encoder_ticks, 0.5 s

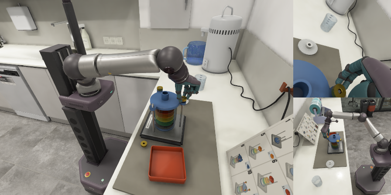R joints 48 60 76 51 -24 79 -61, 653 -102 205, 2 3 -100, 47 88 3, 21, tips 15 28 124, 24 64 125, 6 64 125, -10 40 61, -21 40 55. Torso joints 726. Base. Camera 689 -626 567, -29 76 -57, 94 33 -5
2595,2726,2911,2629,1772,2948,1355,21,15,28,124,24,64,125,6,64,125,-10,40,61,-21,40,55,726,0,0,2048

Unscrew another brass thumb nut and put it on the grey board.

2589,2726,2910,2618,1773,2958,1351,6,15,38,122,23,58,124,6,60,124,-10,41,57,-21,41,51,726,0,0,2048
